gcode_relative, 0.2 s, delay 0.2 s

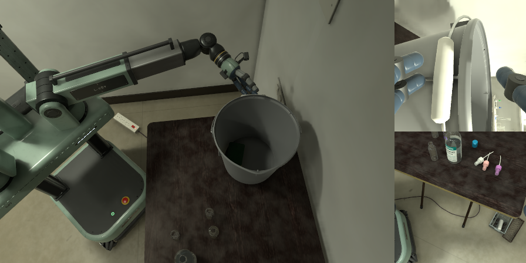R 649 -263 335, 26 72 -64, 95 -32 3, 126, tips 0 -75 146, 12 74 147, -12 74 147. L 587 640 259, 96 -14 -25, 21 -27 94, 72, tips 0 45 145, 12 -44 147, -12 -44 146. Camera 862 130 1066, -36 30 -89, 75 66 -8

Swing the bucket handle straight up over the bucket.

T1 G91 G1 X0.0 Y-0.1 Z0.0
T2 G91 G1 X2.7 Y-3.9 Z22.5 A3.4 B2.7 C0.0 S71.6
